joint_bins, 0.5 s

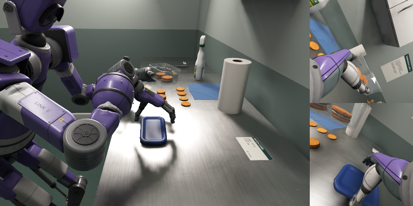R joints 92 31 -67 122 35 -99 76, 495 -33 51, 4 6 -100, 100 0 4, 96, tips 15 -20 119, 21 114 120, 4 114 121, -12 114 117. L joints 29 27 2 124 61 -26 74, 531 157 174, 41 -89 20, -91 -41 2, 71, tips 13 -2 125, 20 -88 125, 4 -88 126, -12 -86 122. Torso joints 406. Camera 474 -729 450, 3 90 -43, 100 -3 1

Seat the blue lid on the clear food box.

121 129 123 126 119 135 128 254 128 133 130 128 122 131 128 124 130 128 124 131 128 128 128 128 128 128 128 149 129 128 128 128 128 128 128 128 128 128 128 128 128
